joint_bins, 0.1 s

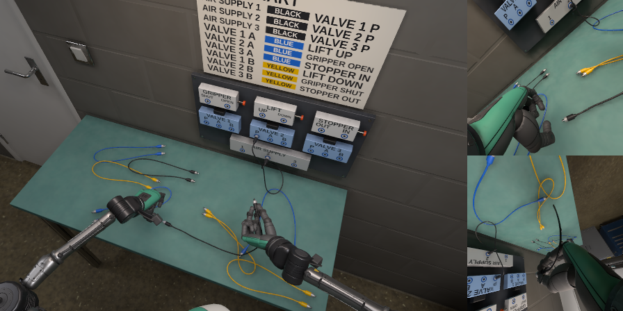R joints 137 44 -110 125 67 -29 -84, 524 37 265, 89 46 2, -26 53 -81, 4, tips 14 37 125, 24 55 126, 6 56 126, -10 43 57, -22 42 52. L joints 102 92 -91 117 73 -56 29, 500 384 74, 0 0 -100, -100 3 0, 12, tips 17 -28 106, 18 -66 107, 6 -44 74, -10 -40 66, -21 -39 59. Torso joints 182. Base. Camera 102 -47 1104, 56 20 -80, 33 -94 -1

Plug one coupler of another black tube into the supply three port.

128 128 128 128 128 128 128 0 128 128 128 128 128 128 128 128 128 128 128 128 128 128 128 123 127 125 128 127 137 123 33 128 128 128 128 128 128 128 128 128 128 128 128 128 128 128 128 128 128 128
